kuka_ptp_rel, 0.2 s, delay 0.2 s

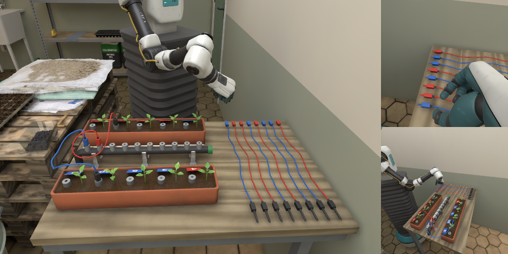R joints 30 -1 88 43 -103 -15, 494 -79 165, -41 33 -85, 74 67 -9, 9, tips 15 30 124, 15 64 126, 6 43 74, -10 40 66, -21 39 59. Torso joints 439. Base. Camera 1093 -750 586, -64 55 -53, 64 76 1

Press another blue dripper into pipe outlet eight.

PTP_REL {A1 1.92, A2 -1.63, A3 -9.48, A4 -0.83, A5 3.99, A6 -5.53}
GRIP(8.6)
